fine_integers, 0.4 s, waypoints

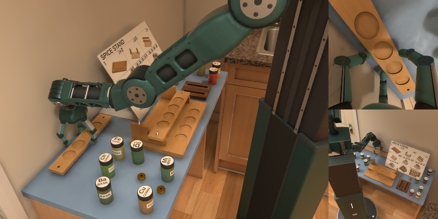R 479 -366 27, 0 0 -100, 19 98 0, 69, tips 0 -41 152, 43 25 153, -33 19 152. Base. Camera 429 467 680, -26 -78 -57, -94 33 -3
47912,-36573,2713,-2933,-31270,10,6855,0,-4077,15181,4263,2461,15266,-3267,1886,15189,0,0,0

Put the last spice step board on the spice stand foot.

39391,-30869,13059,-3052,-31197,53,5351,0,-3806,15157,3461,1960,15181,-2779,1666,15076,-29,0,2
